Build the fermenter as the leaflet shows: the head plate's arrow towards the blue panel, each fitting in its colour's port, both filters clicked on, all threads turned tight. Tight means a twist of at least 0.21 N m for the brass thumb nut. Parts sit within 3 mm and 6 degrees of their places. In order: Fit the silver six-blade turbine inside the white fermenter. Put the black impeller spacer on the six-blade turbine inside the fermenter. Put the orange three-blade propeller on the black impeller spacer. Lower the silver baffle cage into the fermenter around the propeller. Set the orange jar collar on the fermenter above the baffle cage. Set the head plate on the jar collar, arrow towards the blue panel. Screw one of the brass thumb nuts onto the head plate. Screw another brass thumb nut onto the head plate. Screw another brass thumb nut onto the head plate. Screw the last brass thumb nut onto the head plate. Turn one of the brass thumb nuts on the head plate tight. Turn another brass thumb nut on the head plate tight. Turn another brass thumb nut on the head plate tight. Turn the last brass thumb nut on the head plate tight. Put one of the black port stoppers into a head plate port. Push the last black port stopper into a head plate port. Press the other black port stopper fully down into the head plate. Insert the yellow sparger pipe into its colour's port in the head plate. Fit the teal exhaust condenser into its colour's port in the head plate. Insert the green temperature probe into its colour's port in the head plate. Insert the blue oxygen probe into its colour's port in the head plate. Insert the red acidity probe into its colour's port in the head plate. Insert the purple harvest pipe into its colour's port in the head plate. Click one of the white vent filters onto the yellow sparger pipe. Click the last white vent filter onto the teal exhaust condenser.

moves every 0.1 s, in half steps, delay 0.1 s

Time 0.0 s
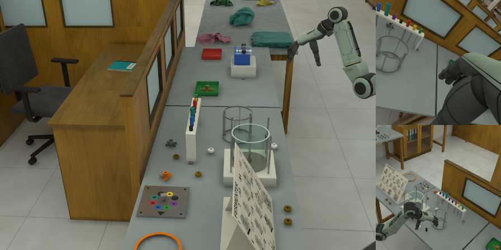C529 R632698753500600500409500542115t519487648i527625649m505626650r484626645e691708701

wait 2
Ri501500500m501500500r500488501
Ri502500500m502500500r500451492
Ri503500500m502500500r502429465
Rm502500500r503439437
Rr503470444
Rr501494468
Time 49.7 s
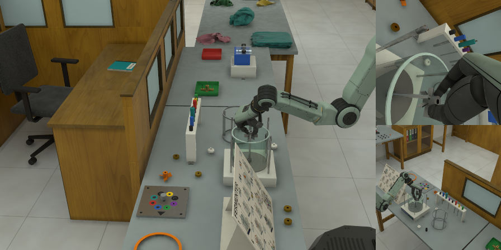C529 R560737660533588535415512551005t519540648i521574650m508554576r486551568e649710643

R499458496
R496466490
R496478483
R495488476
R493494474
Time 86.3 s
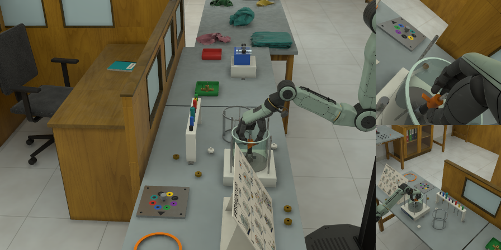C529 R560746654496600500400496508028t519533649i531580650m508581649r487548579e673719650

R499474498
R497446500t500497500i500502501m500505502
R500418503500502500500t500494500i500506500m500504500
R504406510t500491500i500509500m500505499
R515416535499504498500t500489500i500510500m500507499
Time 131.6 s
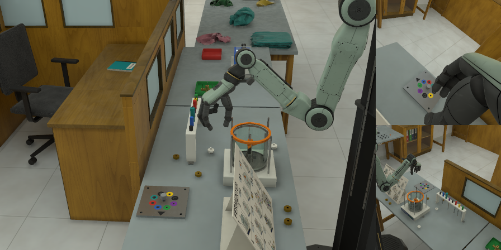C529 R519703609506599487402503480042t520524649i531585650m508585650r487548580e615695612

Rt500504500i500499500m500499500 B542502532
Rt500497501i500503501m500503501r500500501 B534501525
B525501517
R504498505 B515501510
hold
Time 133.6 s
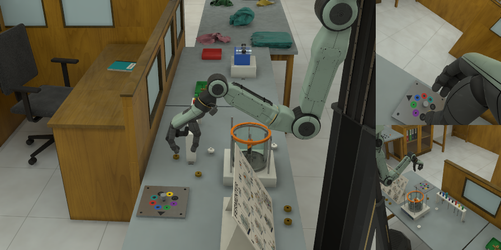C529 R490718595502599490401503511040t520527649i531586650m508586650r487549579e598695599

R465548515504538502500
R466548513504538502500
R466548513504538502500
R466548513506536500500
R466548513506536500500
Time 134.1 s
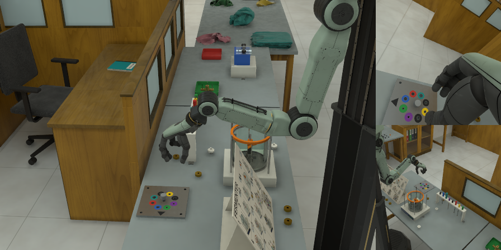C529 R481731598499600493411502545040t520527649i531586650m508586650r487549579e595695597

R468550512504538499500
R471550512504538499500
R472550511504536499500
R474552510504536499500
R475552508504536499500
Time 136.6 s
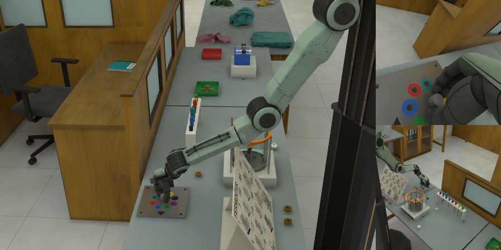C529 R468778604500600500458500591028t520534648i531579650m508582649r487549579e560681590

Rt501511497i499493498m500494498r500500498
Rt500500501i500497500m500498500r500499500
Rt500500502i500498501m500496501r500500501
Rt500494502i501504501
Rm500496500
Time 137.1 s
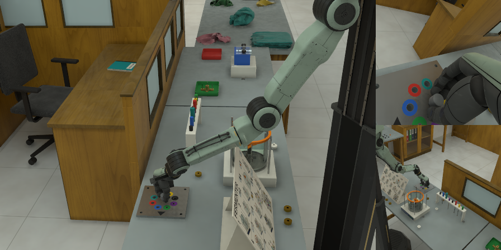C529 R468779604500600500458500591023t520535649i530576650m508578650r487548579e560681589

Ri500503500m500495500
Rm500495500
Rm500495500
Rt500509498i500497499m500497498
Rt501522494i499491498m499492496r500500497
Rt503532489i498485496m499487493r500500496
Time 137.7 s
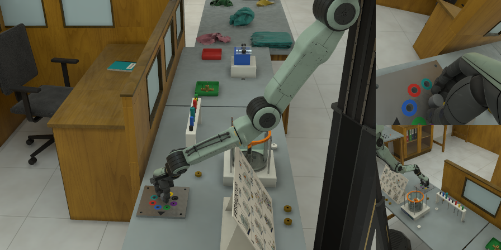C529 R468779604500600500458500591024t520533649i531579650m508573650r487549580e560681590

Rm499487494
Rt502524492i499490497r500500497
Rt502520494i499492498m500489496r500500497
Rr500500497
Rt502522492i499491497r500501497
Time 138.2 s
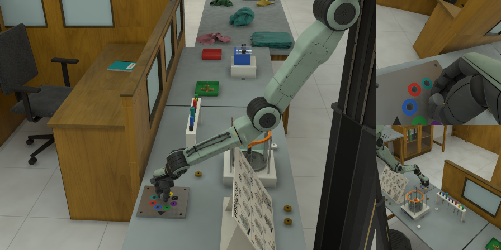C529 R468779604500600500458500591015t520539648i530574649m508572649r487549574e560681589

Rt502525491i498489496m499487494r500501497
Rt502528489i498488496m499486493r500501497
R498498501t503530488i498487495m499485492r500501497
R498488501m499485493r500501497
R498474501500498500500r500501498
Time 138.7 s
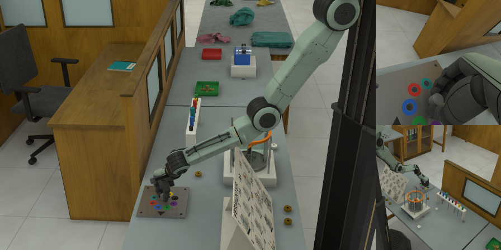C529 R468779604500600500458500591015t520539648i530574649m508571649r487550570e560681590

R500454500500490500500
R503440500500482500500
R511430504500476500500
R514430507500470503500
R516434510500466503500
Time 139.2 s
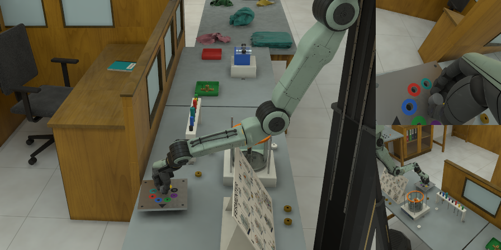C529 R469768604501600500447500585014t521539648i531574649m508571649r486551568e571687592

R518436511500466500500
R519434510500466500500
R522436510500464500500
R523436512500464500500
R525436513500466500500
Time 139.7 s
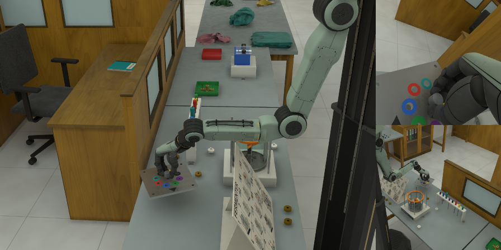C529 R474752607500600500422500563014t521539648i531574649m508571649r486551568e587693596

R526438515498466501500
R526438515498464501500t502529488r500501499
R526438515500464500500
R527438513500466500500
R527440513500466500500
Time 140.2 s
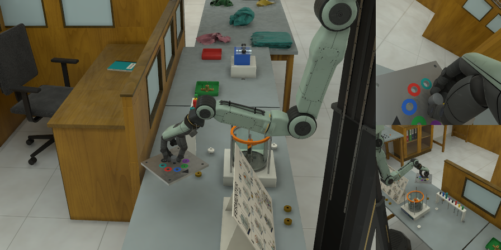C529 R481736611500600500406500534014t521539648i531574649m508571649r486552567e596695599

R526440515500464500500
R527440516500464500500
R529440515500466500500
R529440515499466498500
R527438513499464498500
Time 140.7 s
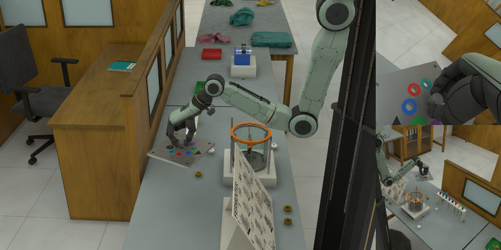C529 R489721615499600501400499501014t521540648i531574649m508571649r486552567e598695601

R527438513499464498500
R527440516500466497500t501528489
R527440516500466497500
R527440513499466498500
R526444512499468498500
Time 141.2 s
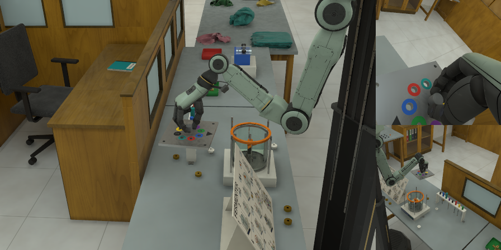C529 R496706619499600501405499468014t520539648i531574649m508571649r486552567e592694606

R522452513499472498500
R515468508500482497500
R505484503
hold
hold
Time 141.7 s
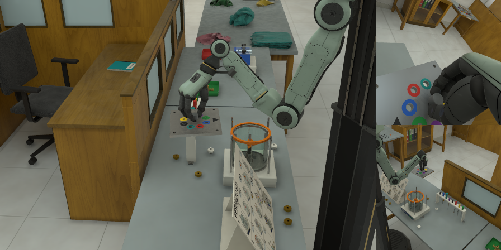C529 R501697621500600501414500449014t520540648i531574649m508572650r486552567e586692611

hold
hold
B498500500
B491500498
B481500495
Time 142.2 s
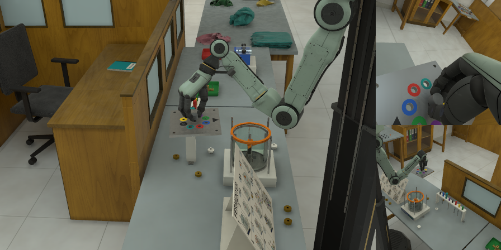C529 R501697621500600500414500449014t520540648i531574649m508572650r486552567e586692611

B470500493
B459500491
B451500489
B447501487
B444501486
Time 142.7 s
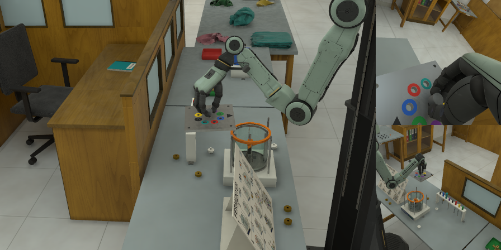C529 R518697632500600500412501452014t520540648i531574649m508572650r486552567e603692619

B443501487
B445501488
B450501489
B457500491
B466500493
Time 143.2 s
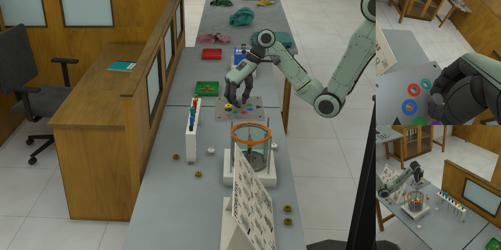C529 R548697649500600500410500457014t520540648i531574649m508572650r486552567e632692632

B476500493
R495496497500500500500 B487500496
hold
hold
hold
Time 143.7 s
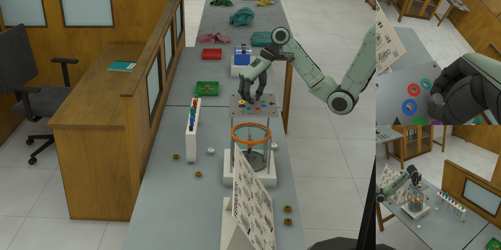C529 R559697654500600500409500458014t520540648i531574649m508572650r486552567e643692636

hold
hold
R501494510
R494498521
R489502533
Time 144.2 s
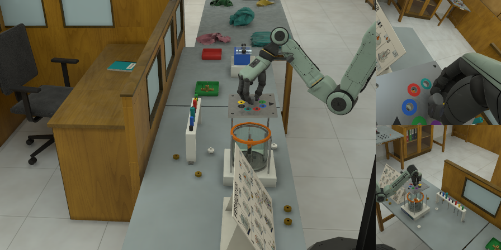C529 R559697655500600500409500458014t520540648i531574649m508572650r486552567e642692636

R486506544
R482508558
R481508567
R485506558
R489504542
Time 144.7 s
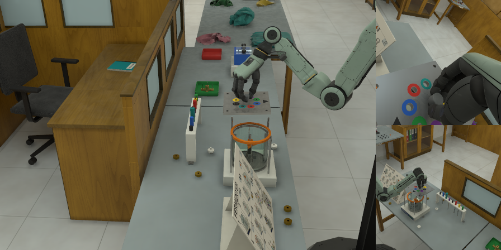C529 R554701668500600500409500458014t520540648i531574649m508572650r486552567e638689643

R494498521
hold
Ri497486495m499485492
hold
hold
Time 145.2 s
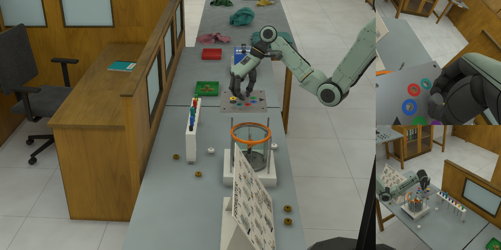C529 R552702674500600500409500458014t520540648i531574649m508572650r486552567e636688646

hold
R503496492
R507498481
R512502468
R517506459
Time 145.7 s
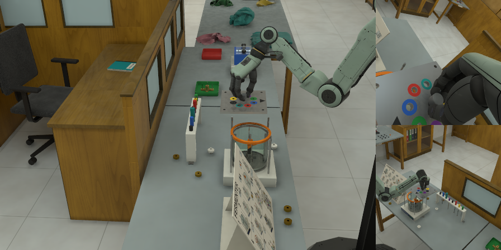C529 R553703673500600500409500458014t520539648i530574649m508571649r486552567e637688644

R524512445
R526518435
R524530436
R519540449
R512540474
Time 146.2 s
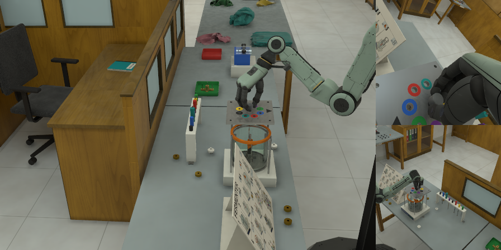C529 R558709658500600500409500458014t520539648i530574649m508571649r486552567e647693634

R505532493
R500516500
hold
hold
hold
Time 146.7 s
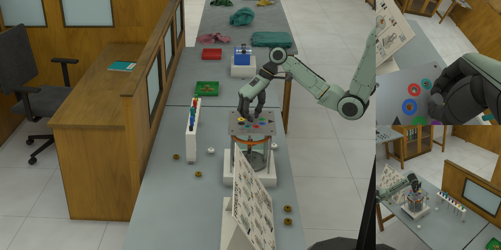C529 R559717655500600500409500458014t520539648i530574649m508571649r486552567e652694630

hold
hold
R503492500
hold
hold
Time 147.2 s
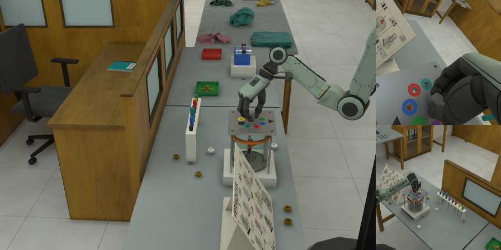C529 R560717654500600500409500458014t520539648i530574649m508571649r486552567e652694630

hold
R500498503497500503500
R498504504495500507500t501527489
R500508503
R503508500498500501500
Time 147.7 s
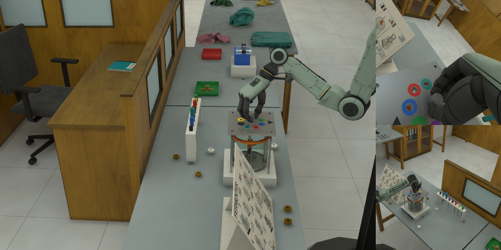C529 R559718655497600498409497458014t520539648i530574649m508571649r486552567e653695630

R502506499
R500506500
R500506500
R503506500
R503500500498500501500
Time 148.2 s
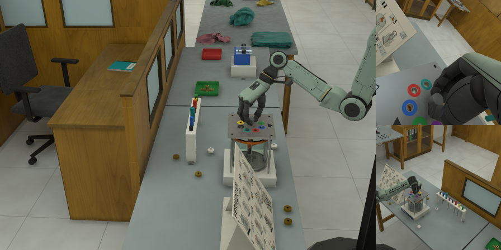C529 R559722655497600498409497458014t520539648i530574649m508571649r486552567e654695629

hold
hold
R502500499
R502510499
R502514499
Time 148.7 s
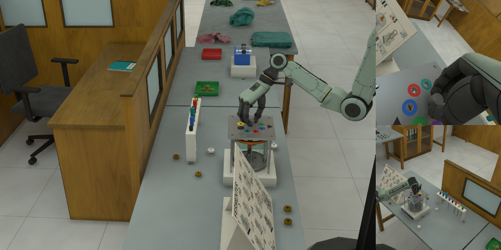C529 R559723655497600497409496458014t520539648i530574649m508571649r486552567e654695629

R502512499
R502510499
R503512500t500521493i498489496m500488495
R503506500t500507498i499496499m500496498
R503502500t500499500i500501500m500501500
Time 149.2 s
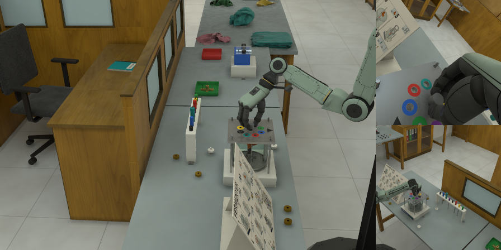C529 R559728655496600497409496458014t520539648i530574649m508572649r486552567e656695628

hold
Rt500499500i500501500
Rm500501500
Rt500497500i500503500m500503500
Rt500493500i500507500m500509500r500498504
Ri500508500m500509499r500497507
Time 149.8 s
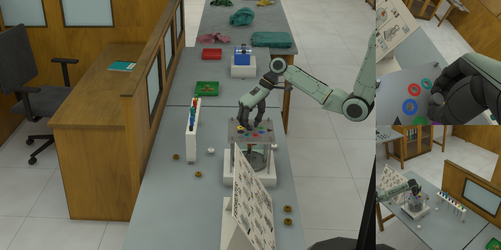C529 R559728655497600497409496458020t520537648i531577649m508575650r486552567e656695628

Ri500505501m500506500r500497509
Ri500501500m500501500r500498507
Rt500500501i500498501r500500506
Ri500497500
Rr500500502
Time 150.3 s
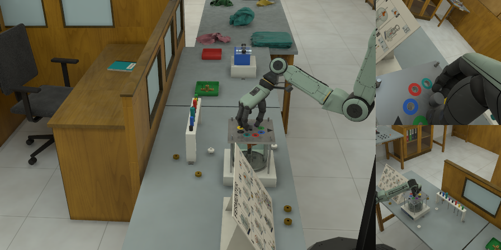C529 R559728655497600497409496458033t520530648i531584650m508582649r487548577e656695628

Rr500500501
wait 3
R498502501
hold
R500500500
hold
hold
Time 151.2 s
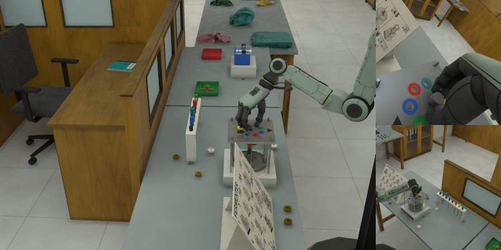C529 R559728655497600497409496458032t520531649i531582650m508582649r487549580e656695628

R500472500t500496500i500503500m500503501
R499442498500502500500t500495500i500505500m500505501
R499416498502514499500
R499404493502528499500
R498406473500534500500
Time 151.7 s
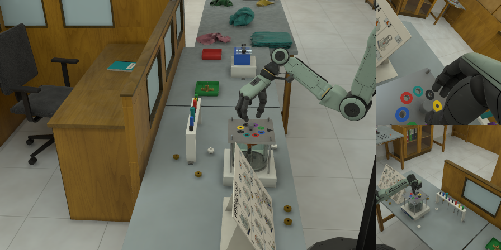C529 R559714655497600498406496465041t519526649i531586650m508586650r487549580e654695629

R498428449499536498500
R496482429500536497500
R494532417502536499500
R499562416500536500500
R504572419500536500500
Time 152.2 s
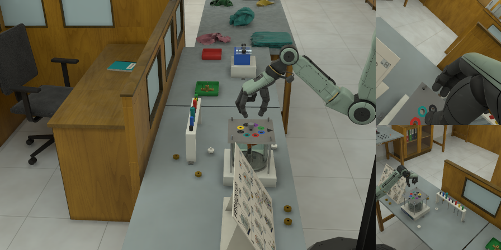C529 R558708638498600500400498499042t519526649i531587650m508587650r487549580e658696623

R512576426500534500500
R519574430500534500500
R527572431500534500500
R533570431498534501500
R538568435498534501500
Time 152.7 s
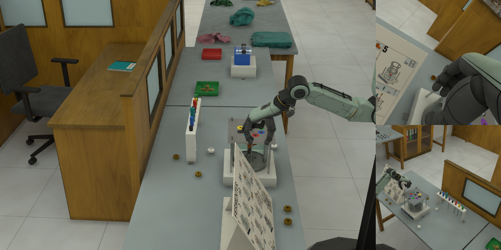C529 R563727618498600501405498532042t519526649i531587650m508587650r487549580e675696620

R545566436499534498500
R552564438499534498500
R554564440499534498500
R557566440497536497500
R558566442496536498500
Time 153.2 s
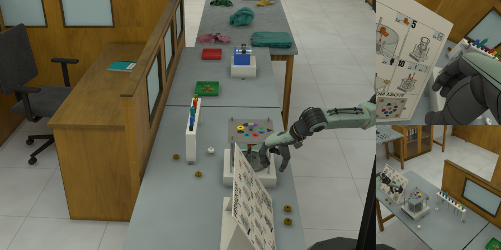C529 R577745601499600501421498561042t519526649i531587650m508587650r487549580e680695626

R555568444499536498500
R549570449497534497500
R534564463497526497500
R518556481497516497500
R505536493497508497500
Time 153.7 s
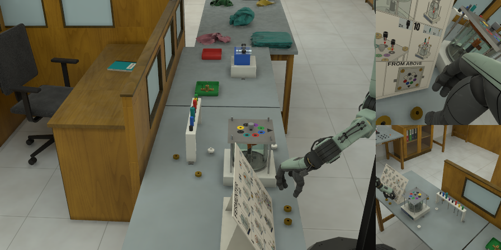C529 R589763588499600501441498581042t519526649i531587650m508587650r487549580e674696625

R502514499
hold
hold
R497524500
R496548498
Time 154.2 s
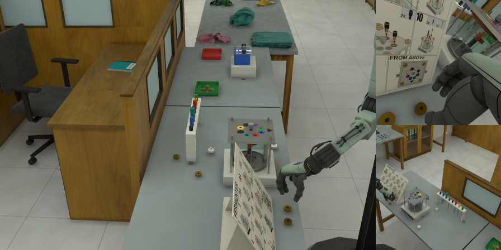C529 R590767588500600500443500582042t519526649i531587650m508587650r487549580e672696624

R496552498
R497546500497500500500
R500538500
R501528502t500504500i500498500m500497500
R500520500t500503500i500499500m500499500
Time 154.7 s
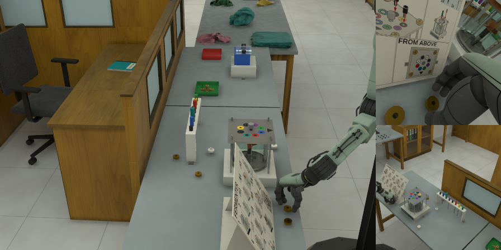C529 R589780588500600499443501582042t519526649i531587650m508587650r487549580e670696621

R500516500t500508499i500497500m500496499r500500499
Rt500502500r500499500
R500502500t500503499r500499500
Rt501508498i500496499m500496499r500500498
Rt501514496i499493498m500493498r500500496
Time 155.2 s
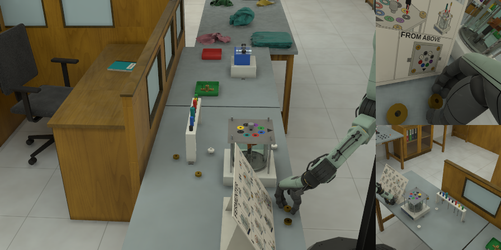C529 R589783588500600499443501582032t520532648i531584650m508583649r487548579e669696621

Rt501518496i499491498m500491498
Ri499492499m500493498r500500496
Rt501513497m500493498r500500497
Rt501514496i499491498m500492497r500500497
Rt502515496i499490498m500491498r500501497
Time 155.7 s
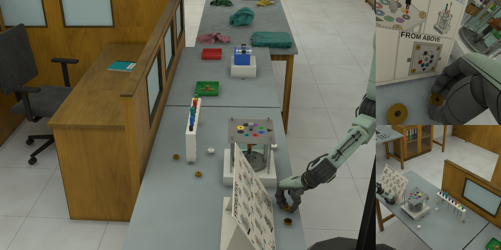C529 R589783588500600499443501582021t520539647i530580650m508579649r487548574e669696621

Rr500501497
Rt502516495r500501497
R500496500
R500474500500498500500r500501498
R500446500500494500500
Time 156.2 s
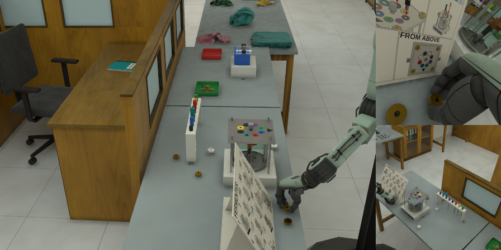C529 R589782588500600499443501582021t520538648i531579650m508578650r487549570e669696621

R498420501500486500500
R495406507500480500500r500502499
R485400516500476500500
R474402525501476502500
R465408533501476502500
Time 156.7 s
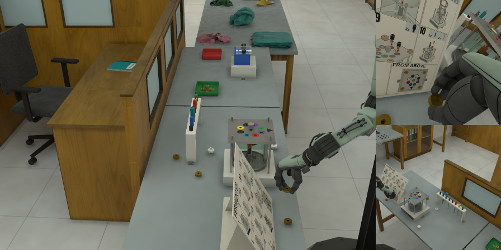C529 R587758590500600499430501571021t520538648i531579650m508578650r486552568e676696627

R458414540500476500500
R451422548502476499500
R445428553501476502500
R441434557501474502500
R438440560501474502500
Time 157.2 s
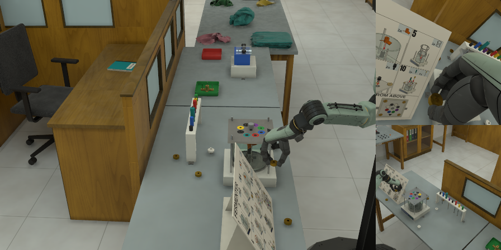C529 R574736602501600499415501553020t520538648i531579650m508578650r486552568e679696625

R436444561501476502500
R436448561501476502500
R436448564501476502500
R435448565501476502500
R433454566501476502500
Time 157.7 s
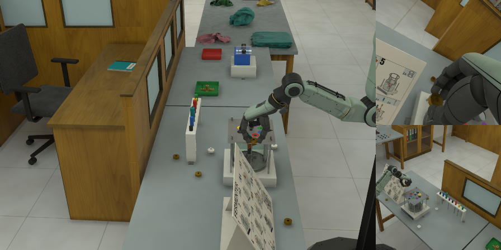C529 R556721619501600499405501532020t520539648i531579650m508578650r486552568e667696620

R432462565501476502500
R435482562501476502500
R441506557501478502500
R465528536500486500500
R488538513500494500500
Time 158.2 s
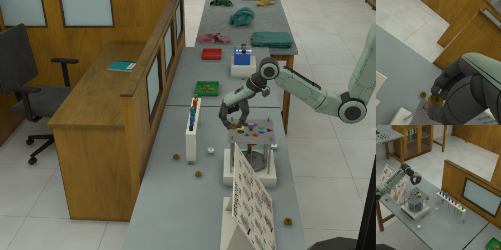C529 R539717636501600499401501510020t520539648i531579650m508578650r486552568e647694623

R500528500
R503510497
Rt503516495m499491496
R500500500501500502500
R500500500
